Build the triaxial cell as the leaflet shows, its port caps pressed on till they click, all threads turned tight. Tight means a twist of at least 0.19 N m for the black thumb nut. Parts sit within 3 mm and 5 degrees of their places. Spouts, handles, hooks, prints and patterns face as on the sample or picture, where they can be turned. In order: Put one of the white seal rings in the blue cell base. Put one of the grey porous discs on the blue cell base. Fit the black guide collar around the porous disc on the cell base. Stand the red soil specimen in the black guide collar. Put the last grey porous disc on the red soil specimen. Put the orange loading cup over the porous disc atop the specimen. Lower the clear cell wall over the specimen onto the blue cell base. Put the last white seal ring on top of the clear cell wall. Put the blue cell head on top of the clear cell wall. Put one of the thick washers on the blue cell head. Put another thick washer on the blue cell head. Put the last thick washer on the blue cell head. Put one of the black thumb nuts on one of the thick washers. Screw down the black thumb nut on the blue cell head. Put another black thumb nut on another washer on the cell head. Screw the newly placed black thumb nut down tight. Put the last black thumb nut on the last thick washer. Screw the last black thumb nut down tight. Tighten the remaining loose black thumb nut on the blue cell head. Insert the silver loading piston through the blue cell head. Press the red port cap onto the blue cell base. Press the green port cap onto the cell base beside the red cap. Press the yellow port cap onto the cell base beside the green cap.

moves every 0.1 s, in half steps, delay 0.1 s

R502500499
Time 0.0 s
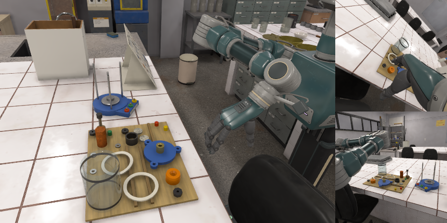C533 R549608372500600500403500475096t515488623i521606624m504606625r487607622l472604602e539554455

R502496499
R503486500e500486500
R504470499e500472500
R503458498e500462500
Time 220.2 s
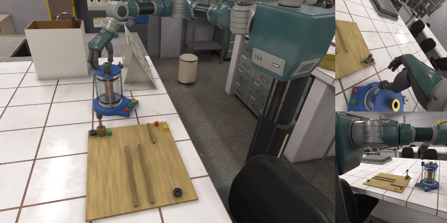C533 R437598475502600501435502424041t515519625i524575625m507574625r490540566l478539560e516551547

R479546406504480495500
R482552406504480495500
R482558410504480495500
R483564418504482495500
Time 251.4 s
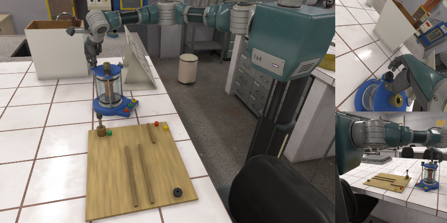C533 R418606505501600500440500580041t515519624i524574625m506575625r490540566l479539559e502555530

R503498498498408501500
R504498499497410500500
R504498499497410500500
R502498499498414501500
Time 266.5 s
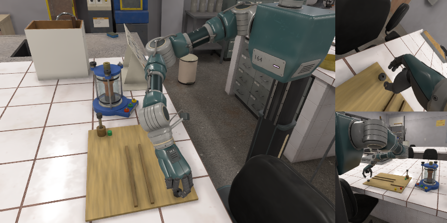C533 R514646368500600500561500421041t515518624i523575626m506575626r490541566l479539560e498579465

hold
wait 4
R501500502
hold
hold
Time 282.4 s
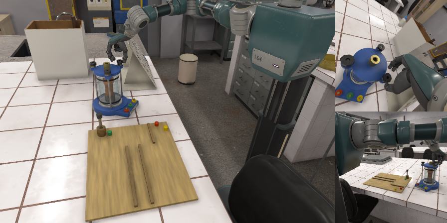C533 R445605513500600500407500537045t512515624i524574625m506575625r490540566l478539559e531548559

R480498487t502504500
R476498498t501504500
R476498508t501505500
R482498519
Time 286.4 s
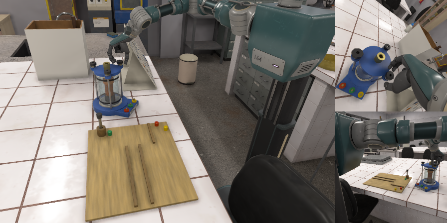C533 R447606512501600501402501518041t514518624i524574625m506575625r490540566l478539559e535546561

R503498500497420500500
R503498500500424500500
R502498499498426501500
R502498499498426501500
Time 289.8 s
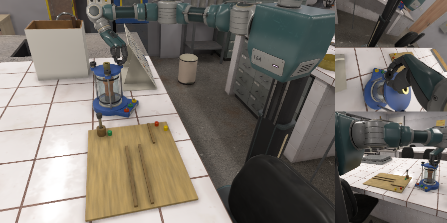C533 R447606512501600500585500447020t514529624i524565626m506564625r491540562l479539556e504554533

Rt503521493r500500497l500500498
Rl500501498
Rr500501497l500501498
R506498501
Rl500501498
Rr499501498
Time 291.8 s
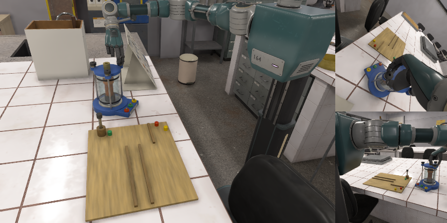C533 R447606512500600500523500403020t513529624i525564626m507564625r490543556l478542551e518552549

R506500498500560500500
R506500498500560500500
R506500498500558500500
R506500498500558500500
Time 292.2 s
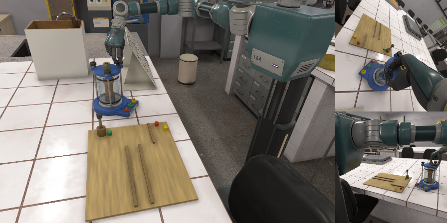C533 R447606512500600500480501402020t514529624i525564626m507564625r490543556l478542551e528549557

R506500498500560500500
R506500498500560500500t508532487m498486494
R506500498501558502500e532494519
R506500498501558502500
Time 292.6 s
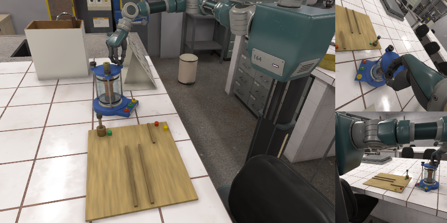C533 R447606512501600500440501420020t514529624i525564626m507564625r490543556l478542551e536546562

R505500496500558500500
R505500496500560500500
R505500496500560500500
R505498496500558500500
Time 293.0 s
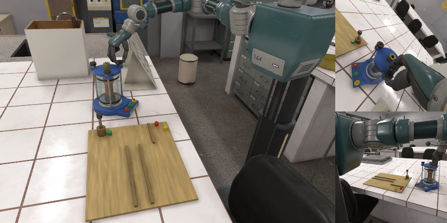C533 R447606512501600500412501452020t515529624i525564626m505563625r490543556l478542551e540544564

R505498496501558502500
R505500496501560502500t506531487i496482493
R505498496500560500500
R504498495500558500500
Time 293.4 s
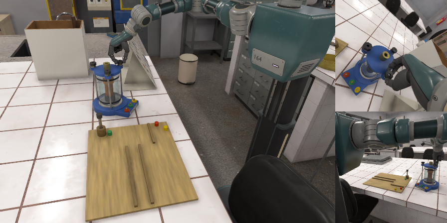C533 R448606513500600500400500494020t516529624i525565626m505563625r490543556l478542551e539544563

R502498496501558502500
R502498496501558502500t504531487m501488494
R502498496500558500500
R500498497500560500500
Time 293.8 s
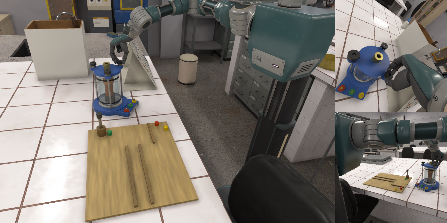C533 R448606512500600500407500537020t517529624i524565626m505563625r490543556l478542551e533547560

R500498497500560500500
R500496497500558500500
R500496497502558499500
R502496499503560500500e456514465
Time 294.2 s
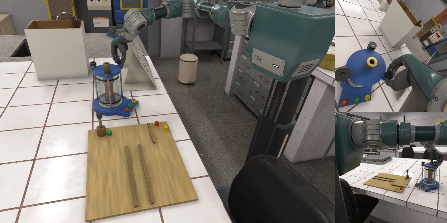C533 R448606512500600499431501572020t516529624i524564626m507563625r490543556l478542551e524551554

R502496499501560502500t504531488m499488495
R502496499501558502500
R500496500500558500500
R500496500500558500500
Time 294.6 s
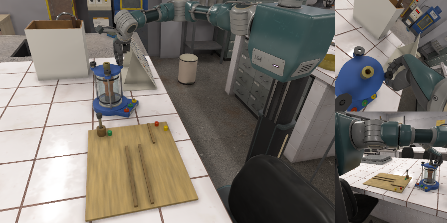C533 R448606512500600500468500595020t515529624i524564626m506563625r490543556l478542551e516554547

R502498499500556500500e466490465
R503498500501550502500e470468470
R503496500501540502500e478466477
R503496500500528500500
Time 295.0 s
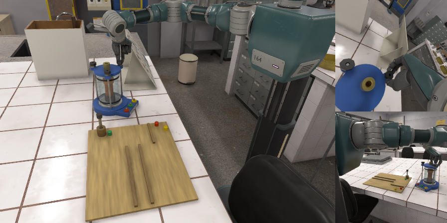C533 R448606512500600500507500600020t513529624i524564625m506563625r490543556l478542551e509552540

R503496500500514500500
Rt507531487
hold
hold
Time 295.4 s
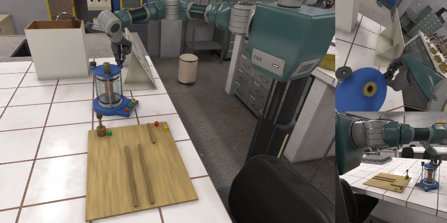C533 R448606512500600500520500598020t513529624i524564625m506564625r490543556l478542551e507550538

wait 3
Rt504518495i498490497m500493497
Rt500502500i500499500m500499500
Rt500499500i500501500m500501500
Rt500499500i500502500m500502500
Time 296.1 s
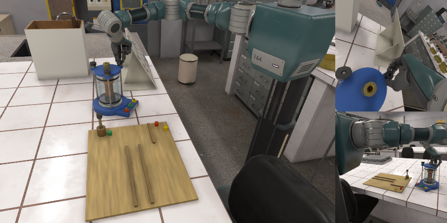C533 R448606512500600500520500598022t513527624i524564626m506564625r490543556l478542551e507550538

R503498500t500499500i500502500m500502500
Ri500503500m500503500
Rt501494499i500507500m500507500r500499502l500499501
Rt502492499i500508500m500508500r500498506l501498505
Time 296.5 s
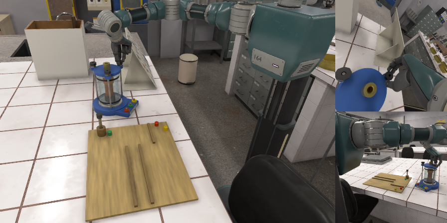C533 R448606512500600500520500598027t513524625i524567626m506566626r490543556l478542551e507550538

Rt502494500r500498504l500498503
Rt501498500r500497504l501498505
Rr500498504l500499504
Rt500502500
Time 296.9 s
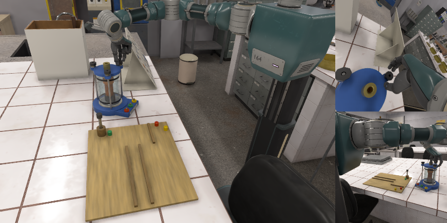C533 R448606512500600500520500598042t515518624i524574626m506574626r490541560l478540555e507550538

hold
Rr500500502l501500502
hold
Rr500501501
R504498499500492500500r500501501
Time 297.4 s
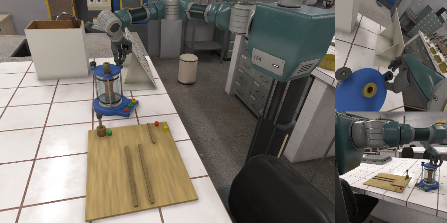C533 R448606512500600500520500598040t515519624i524575626m506574626r490539565l479539560e507550538

R504498499500476500500
R504498499500454500500
R504498499500432500500
R504500499498418501500
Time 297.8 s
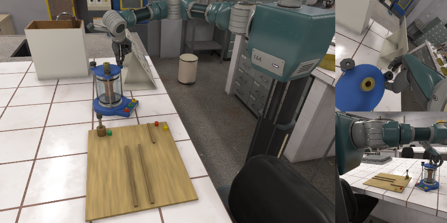C533 R448606512500600500495500600040t515519624i524575626m506574626r490540566l479539560e510550541

R504500499498414501500
R503498498500414500500
R503498498500414500500
R503500498499414498500
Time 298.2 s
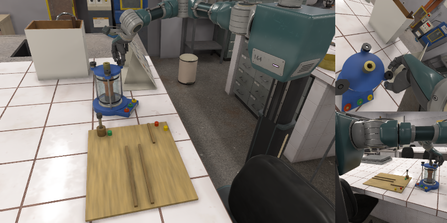C533 R448606512500600500436500577040t515519624i524575626m506574626r490540566l479539560e521549552

R502498499499414498500
R502498499498414501500e563498537
R504498499498414501500
R504498499497422500500
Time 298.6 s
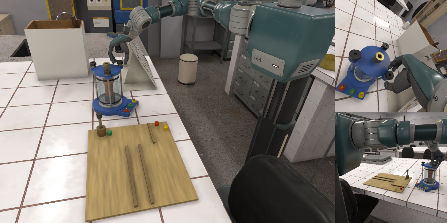C533 R448606512501600501402500522040t515519624i524575626m506574626r490540566l479539560e534549560

R502498499497440500500
R500498500498462501500
R502498499498482501500
hold
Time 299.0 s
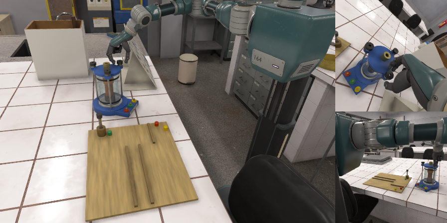C533 R447606512500600500402500483040t515519624i524575626m506574626r490540566l479539560e540548564

hold
Rt500502500i500497500m500497500
Rt500505500i500494500m500494500
Ri500494500
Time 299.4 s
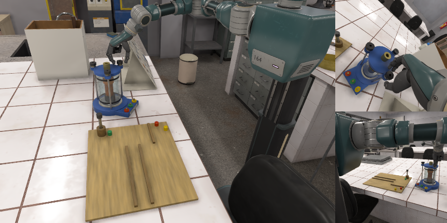C533 R447606512500600500402500482038t515520624i524573626m506573626r490540566l479539560e540548564

Rt500504500i500494500m500494500
Rt500504500i500494500m500494500
Rt500504500i500494500m500494500
Rt500504500i500498499m500499499
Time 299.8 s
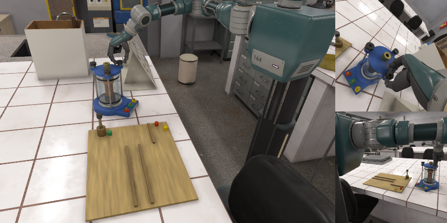C533 R447606512500600500402500482026t515526624i524566626m506566626r490540566l479539560e540548564

R506500498t500501500i499497499m500498499
Rt501511497i499493498m500493497r500500499l500500499
Rt502522493i498487496m499487495r500500497l500500497
Rt503530488i497482494m499483492
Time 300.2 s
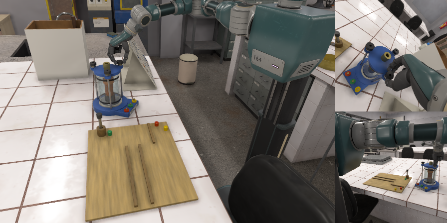C533 R447606512500600500402500482022t515528624i524565626m506566626r490540565l479539559e540548564

Rm499483493r500500497l501500497
Rr500500497l501501497e497512500
Rt504528489
Rr500500497l500500498
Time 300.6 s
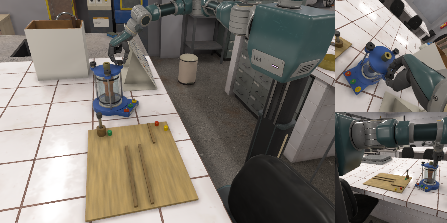C533 R448606512500600500402500482020t514529624i524564625m505565625r490540561l479540555e540548564

Rr500500497l500500498
hold
R504498499500510500500r499501498l500501498
R504498499500524500500
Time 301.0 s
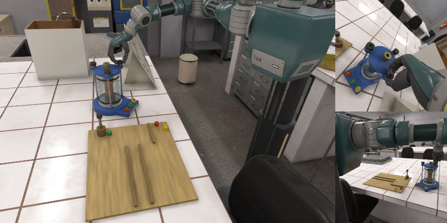C533 R448606512500600500401500483020t515529624i524564625m505564625r491540558l479540553e541549564

R504498499502540499500
R503498500502552499500r500501499l500501499
R503498500501558502500
R504498499501558502500
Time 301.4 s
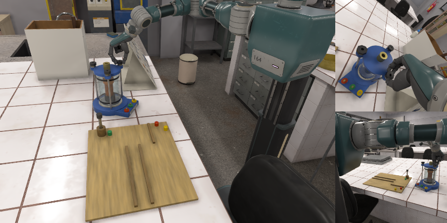C533 R447606512500600500401501514020t514529624i524564625m505564625r490541557l478541552e537549562

R504498499500558500500r500501499
R503496500502558499500
R504496499502558499500
R506496501500558500500e457498470
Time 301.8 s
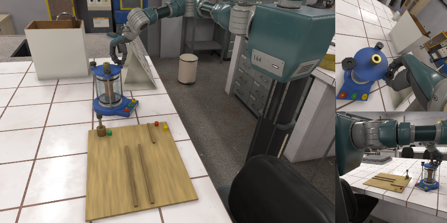C533 R447606512500600500416500555020t514529624i524564625m505564625r490542556l478542551e530549558

R506496501500558500500
R506496501502558499500
R506496501502558499500
R506496501500558500500
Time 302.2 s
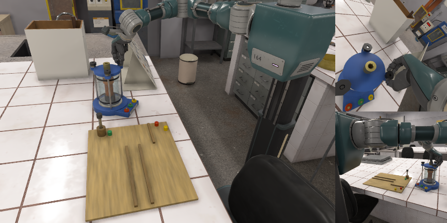C533 R447606512500600500447500585020t514529624i524564625m505564625r490542556l478542551e521550552

R506496501500558500500
R506496501500558500500
R506496501502544499500
R506496501502528499500
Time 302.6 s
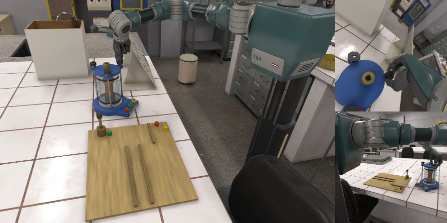C533 R447606512500600500486500599020t513529624i524564625m505564625r490542556l478542551e513551544

R507496500500522500500
R507496500500520500500
R506496501500520500500
R506496501500520500500
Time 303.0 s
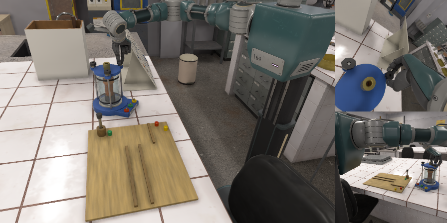C533 R447606512500600501502500600020t512529624i524564625m505563625r490542556l478542551e510552541

R507496500499516498500t508529489i497483494m501486494r500501500
R507496500499512498500
R504496499500510500500e492476493
R504496499498510501500
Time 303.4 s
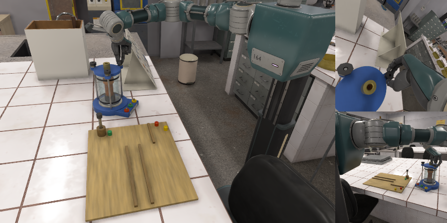C533 R448606512500600500513499599019t512529624i525563625m507564625r490543556l478542551e509552539

R504496499498510501500t509530488
R504496499500510500500
hold
Rt511530488
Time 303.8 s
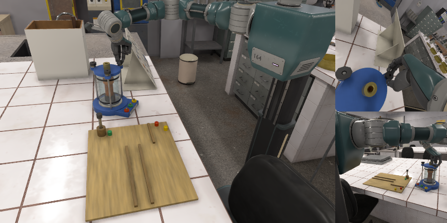C533 R447606512500600501520499598019t511529624i525563625m507564625r490543556l478542551e507550538

hold
hold
Rt506517495i498491497m499492497
Rt500502500i500499500m500499500
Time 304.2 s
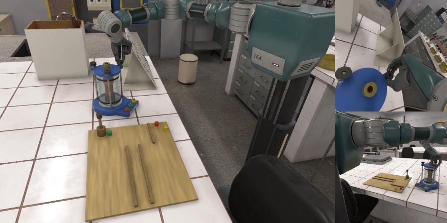C533 R448606512500600501520499598020t512529624i525563625m507564625r490543556l478542551e507550538

Rt499499500i500501500m500501500
Rt500499500i500501500m500502500
Rt500499499i500502499m500502499
Rt500498500i500503500m500503500
Rt501493500i499508500m500507500r500498502l500499502
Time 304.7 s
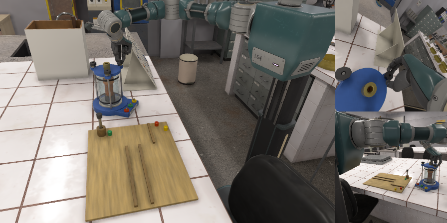C533 R448606512500600500520500598025t512526624i525565625m507566626r490543556l478542551e507550538

Rt502493500i499509500m499508500r500499504l500499503
Rt503495500r500499503l500499503
Ri499503500r500499506l501499505
hold
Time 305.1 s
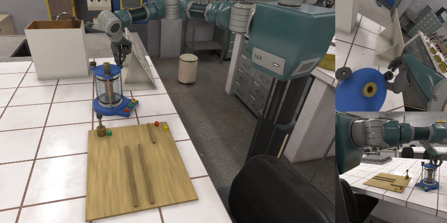C533 R448606512500600500520500598040t513519624i524574625m507574625r490541559l478541554e507550538

Rr500499505l501499504
Rl500500502
hold
Rl500500501
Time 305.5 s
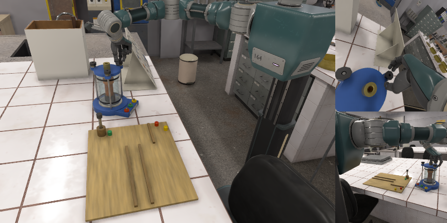C533 R448606512500600500520500598041t514519624i524575625m506575625r490540565l479540559e507550538

Rr500500501
R504498499500492500500
R504498499500472500500
R503498500499448498500
R503498500499426498500
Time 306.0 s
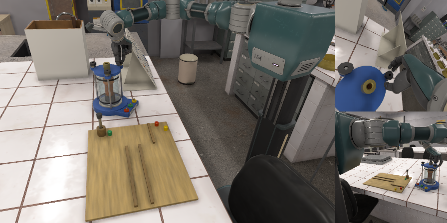C533 R448606512500600500506500600041t514519624i524575625m506575625r490540566l479539560e508549539

R504498499498412501500
R506500498498406501500
R504500499500404500500
R503498498500404500500
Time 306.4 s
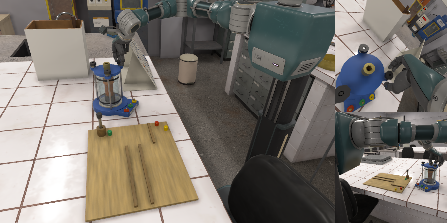C533 R448606512501600500443500582041t514519624i524575625m506575625r490540566l479539560e519549550

R503498498498406501500e572502549
R503498498497406500500
R502498499497414500500
R502496499498432501500
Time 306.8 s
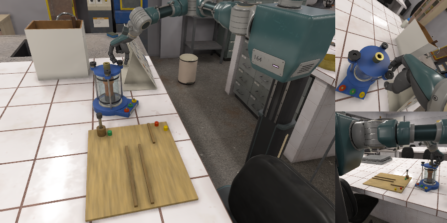C533 R448606512501600501403501525041t514519624i524575625m506575625r490540566l479539560e533549560

R502498499498456501500
R500498500498480501500
hold
hold
